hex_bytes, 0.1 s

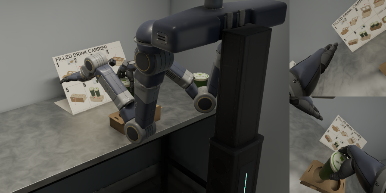R -90 669 1551, -12 98 13, -65 -18 74, 80, tips 15 3 126, 22 101 126, 4 95 126, -13 94 122, -28 96 107. L -273 670 1467, -12 98 13, 65 18 -74, 28, tips 56 -104 74, 27 -143 97, 4 -150 106, -17 -145 97, -40 -123 86. Base. Camera 1727, 0 42 91, 100 1 0

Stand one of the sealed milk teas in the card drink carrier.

8157F8805800800800521800800800800800800800800800800800800800800800800800800800800800B54800800800800800800800800800800800800800800800800800800
